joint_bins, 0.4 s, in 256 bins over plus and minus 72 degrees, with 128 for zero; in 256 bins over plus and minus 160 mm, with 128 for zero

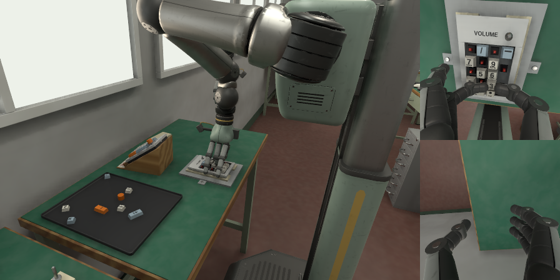R joints 125 64 -125 126 -80 10 59, 415 -334 172, -1 0 -100, 1 100 0, 72, tips 0 -45 145, 23 44 147, 0 44 147, -23 44 147. L joints 103 -3 -122 125 -61 -4 -58, 300 18 36, 1 9 -100, -1 -100 -9, 9, tips 0 16 129, 23 -78 145, 0 -10 131, -23 -88 141. Torso joints 708. Base. Camera 51 759 479, 33 -85 -41, -93 -38 3

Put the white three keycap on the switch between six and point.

128 128 128 128 128 128 128 145 128 128 128 128 128 128 128 128 128 128 128 128 128 128 128 127 128 128 128 25 128 132 129 128 126 127 128 122 130 128 127 127 128 128 128 128
